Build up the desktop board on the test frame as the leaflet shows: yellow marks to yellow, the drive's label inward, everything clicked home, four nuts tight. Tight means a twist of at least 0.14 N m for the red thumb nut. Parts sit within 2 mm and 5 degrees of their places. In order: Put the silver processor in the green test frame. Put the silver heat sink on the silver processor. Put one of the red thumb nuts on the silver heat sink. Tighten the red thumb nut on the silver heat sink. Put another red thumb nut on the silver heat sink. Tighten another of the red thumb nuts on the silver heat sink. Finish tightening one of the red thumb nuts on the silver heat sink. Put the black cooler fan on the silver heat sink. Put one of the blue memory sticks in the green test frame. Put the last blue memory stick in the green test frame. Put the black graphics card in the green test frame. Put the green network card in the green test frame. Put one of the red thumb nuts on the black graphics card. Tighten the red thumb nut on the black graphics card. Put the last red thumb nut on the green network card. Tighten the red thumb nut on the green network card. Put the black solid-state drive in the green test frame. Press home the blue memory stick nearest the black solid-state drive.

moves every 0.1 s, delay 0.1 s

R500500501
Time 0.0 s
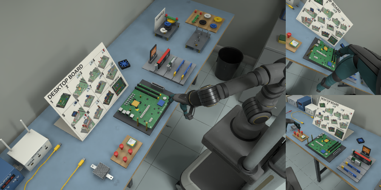C552 R535723404500600500433500574081t513490603i518589604m503590605e629675413

Rm500499500
Ri498500500m500484499
Ri496500500m500463488
Ri496500500m501452468
Ri497500500m502463463
Rm502482471
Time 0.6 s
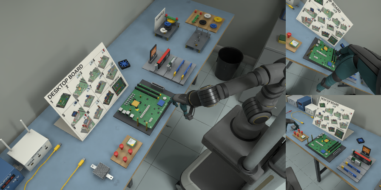C552 R535724404500600500433500574065t513490603i514589604m504546586e629675413

Rm501495487
Rm500498494
Rm500500496
R494505501500499500500t500506501i499495501
R485515499500497500500t500509500i499490498
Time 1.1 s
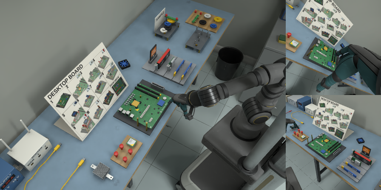C552 R535724404500600500433500574060t513490603i513589604m505536564e629675413

R472528497500495500500t500512495i500488494
R461540495500494500500t500513488i500487487
R454548494499493500500t500511490i500492492
R450553494499492500500t500510499i501491499m500500498
R448555494499491501500t500501498i500500498m500500499
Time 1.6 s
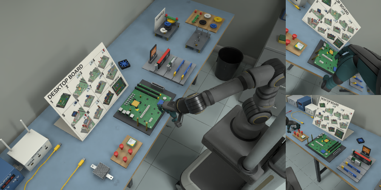C552 R523736402501600500428500569033t513508594i513571594m505537563e619675412

R447556494500491501500t500503497i500499499
R447556493500491501500t501511496i501490496m500500499
R447555493500491501500t500498498i500501497m500500501
R447555493499491501500t500499499i500501500
R448555493499491501500t499494498i499506499
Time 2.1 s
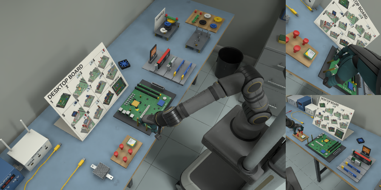C552 R503757400501600501421501561025t513514593i513565592m505537562e597682410

R452551494499491501500
R458545495500492502500
R469533497
hold
R491508499
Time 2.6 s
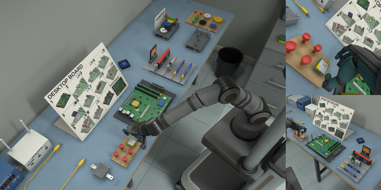C552 R486775397501600500415500553031t512510591i513569592m505537562e579695408

hold
R499500501
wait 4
R501499502
hold
hold
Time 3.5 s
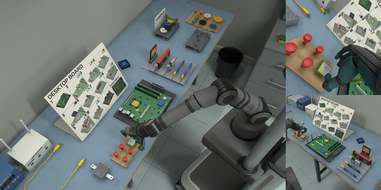C552 R485776397500600500415499552031t512510591i513569592m505537562e577697408

hold
R500500501
R500506500
R499513500499499499500
R500518499
R500520500
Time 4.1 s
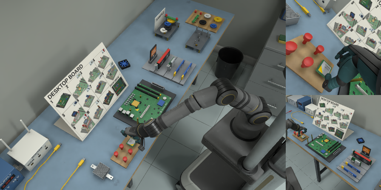C552 R485777397500600500415500552031t512510591i513569592m505537562e577698408

R501518501500500500500
R500514501
R500509501
hold
hold
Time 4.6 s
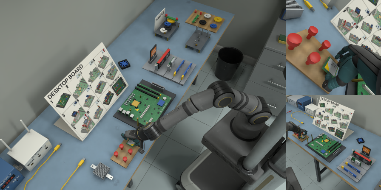C552 R484784397500600500414500552031t512510591i513569592m505537562e575700407

Rt500502500i500498500
Rt501504500i501496500
hold
Rt501505500i501495500
Ri500495500
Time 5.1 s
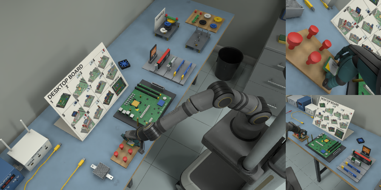C552 R484785397500600500414500552026t513513591i513566592m505537562e575700407

Rt500503500i500495500
Ri500495500
Rt500501499i501497499
Rt500502499i501496498m500500498
Rt500505498i501494498m500500497
R501499501t501506498
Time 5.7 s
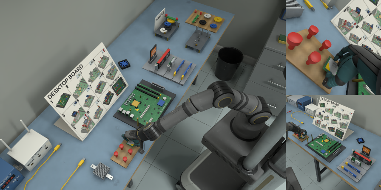C552 R484784397500600500414500552022t513514591i514562592m505537562e575700407

R501496501t501507498i501492498m500500497
R501492501t500507498
R500489501t500508498i501491497m500500498
R500487501
R500490501t500509497i502489496m500500499
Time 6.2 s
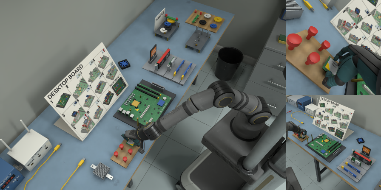C552 R484783397500600500414500552022t514515591i514562592m505537558e575700407

hold
Rt500510497i502488496m500500498
hold
Rt500512497i502487495
hold
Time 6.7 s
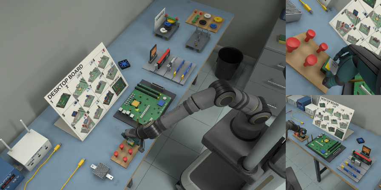C552 R484781397500600500414500552022t514515591i514562592m505537556e576699407

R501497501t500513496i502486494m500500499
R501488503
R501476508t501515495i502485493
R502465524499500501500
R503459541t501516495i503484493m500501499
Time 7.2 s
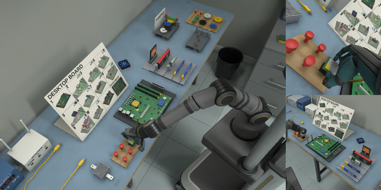C552 R484778398500600500414500551022t514515591i514562592m505537555e577698408

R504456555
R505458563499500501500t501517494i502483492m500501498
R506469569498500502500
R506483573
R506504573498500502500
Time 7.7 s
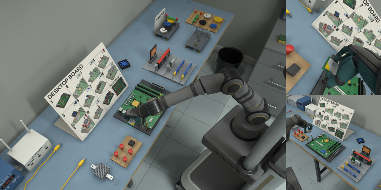C552 R486763417499600498414500551022t514515591i514562592m505538553e584690417

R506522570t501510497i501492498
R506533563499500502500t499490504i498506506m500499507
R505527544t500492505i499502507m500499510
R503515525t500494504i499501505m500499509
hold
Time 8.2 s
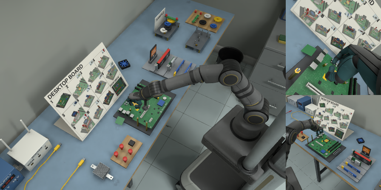C552 R488769442496600496414499551005t514525589i515549590m505537558e585690427

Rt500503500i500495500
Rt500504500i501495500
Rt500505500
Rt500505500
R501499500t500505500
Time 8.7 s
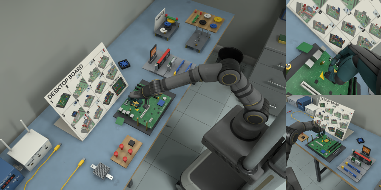C552 R488771444496600496414498551000t515528591i516543592m505536562e585691428

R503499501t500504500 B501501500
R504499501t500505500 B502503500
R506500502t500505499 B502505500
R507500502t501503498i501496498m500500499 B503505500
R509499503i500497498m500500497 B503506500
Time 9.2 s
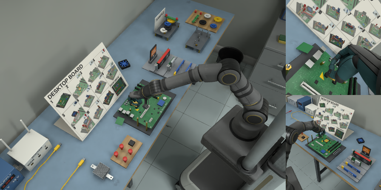C552 R488771444496600496414498551000t514534591i516543592m505537563e584690427

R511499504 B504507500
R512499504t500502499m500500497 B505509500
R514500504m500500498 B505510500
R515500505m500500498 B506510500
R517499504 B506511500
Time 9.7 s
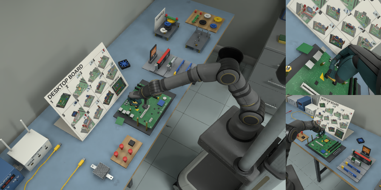C552 R487771444496600496414498551000t515533590i516542592m505537559e582688426

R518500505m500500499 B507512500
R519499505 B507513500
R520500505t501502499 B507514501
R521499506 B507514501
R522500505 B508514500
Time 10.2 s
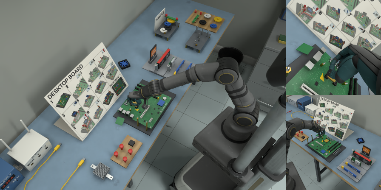C552 R487770444496600496414498551000t514533590i516542592m506537558e580685424

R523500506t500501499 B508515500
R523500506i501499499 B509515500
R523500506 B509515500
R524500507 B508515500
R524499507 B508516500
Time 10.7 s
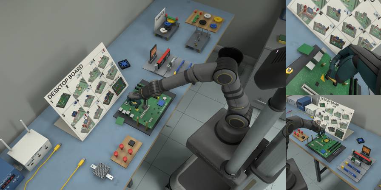C552 R487770443496600497414498551000t515533590i517542591m506537558e577682421

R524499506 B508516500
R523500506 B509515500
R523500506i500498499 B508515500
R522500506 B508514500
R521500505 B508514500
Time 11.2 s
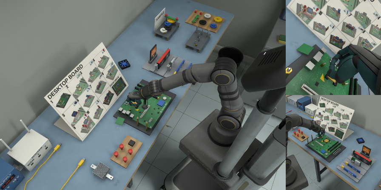C552 R487770444496600496414498551000t515533590i517542591m506537558e575679417

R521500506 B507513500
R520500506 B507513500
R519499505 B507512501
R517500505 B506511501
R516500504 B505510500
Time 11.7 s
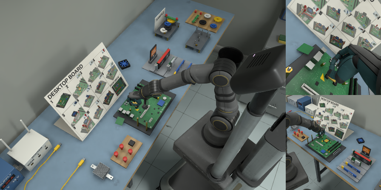C552 R487770443496600497414498551000t515533590i517542591m506537558e572677414

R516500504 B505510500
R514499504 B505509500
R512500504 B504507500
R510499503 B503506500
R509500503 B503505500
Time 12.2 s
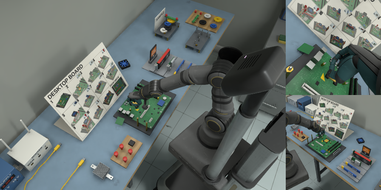C552 R487770443496600496414498551000t515533590i517542591m506537558e571676412

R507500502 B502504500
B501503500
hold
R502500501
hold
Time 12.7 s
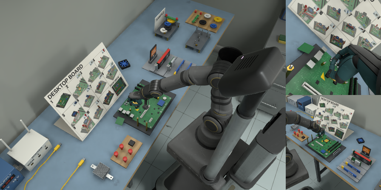C552 R488770443496600497414498551000t515533590i517542591m506537558e570676410

hold
Rt501502499
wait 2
Rt500501500i500500501
Rt500495506i498509509
Rt499479514i496528515m500500502
Rt498467514i496541511m500500504
Rt497464507i498537503m500500505
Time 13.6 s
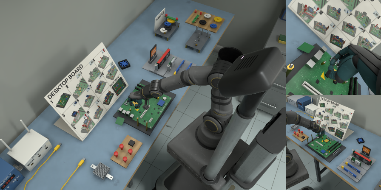C552 R488771443496600496414498551004t515528596i515552601m506537558e571676410

Rt500475501
Rt500486498i500509498
hold
Rt499497499
hold
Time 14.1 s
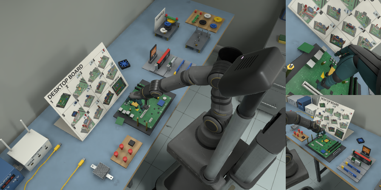C552 R488771443496600496414498551059t513491604i513589604m505537563e571676410

R495499498497499501500t500510501i500495501
R485497491491497502500t500516501i500489501
R475497484485495503500t500515501i500489501
R464500478479493505500t500507500i500488500
R459507474476492507500t500505500i500494500
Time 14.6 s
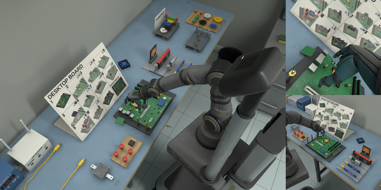C552 R485770441495599490413501549042t513503604i513579605m505537563e569676412

R458518474475493509500i500494500
R463525478478494508500t500507500i500496500m500500499
R474522485484496506500t500512499i500490500m500500497
R486514492491498504500t500502500i500496500m500500499
Rt500497500i500501500m500500501
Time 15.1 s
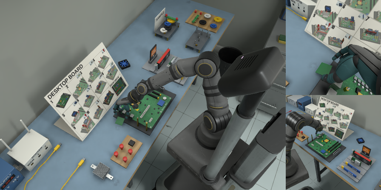C552 R470776431489592461409506540029t513511604i513569605m506537562e562684433

hold
Rt500496500
Rt500498500
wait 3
R500500500
hold
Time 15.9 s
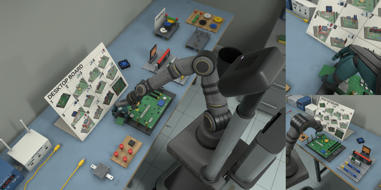C552 R469778430488590458408506540032t513508604i513570605m505537563e561687436

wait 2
R500507501
R501514500
R501519500
R501519500
R500516501
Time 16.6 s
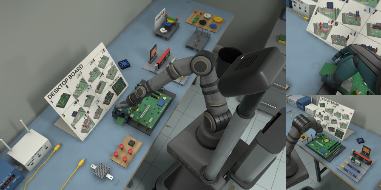C552 R469782430488590458408506540032t513508604i513570605m505537563e560688438

R500512501
R500507501
hold
hold
Rt500503500i500497500
Rt500505500i500494500
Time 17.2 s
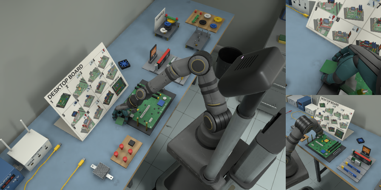C552 R469786430487590458408506540032t513508604i513570605m505537563e558691441

hold
Rt499505500
Rt499504500i500495500
Rt499504500
Rt500504500i500495500
Rt500502500i500497500
Rt500507499i500492499m500500498
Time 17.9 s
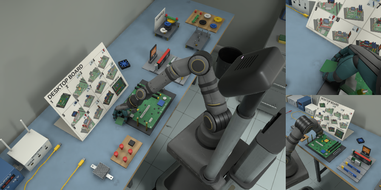C552 R469786430487590458408505540023t513515605i513564605m506537562e558691441

Rt500512498i501487498m500500497
Rt500513497i501486497
Rt500514497i501485497m500500497
Rt501514497m500500497
hold
Rm500500497
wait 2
R501498501m500500498
R501496500501500499500
R500496497508502498500
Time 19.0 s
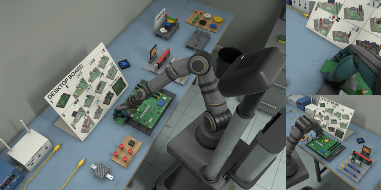C552 R469786430487590458408505540021t513516604i513563605m506537555e558691441

R499496494516504498500t500508499i501491499m500501498
R498496493520506497500t500507499i501493499m500501499
R497495494519506496500t500508499i501491499
R497493496516506496500t500510498i501489498
R496493496514505495500t500512498i501488498
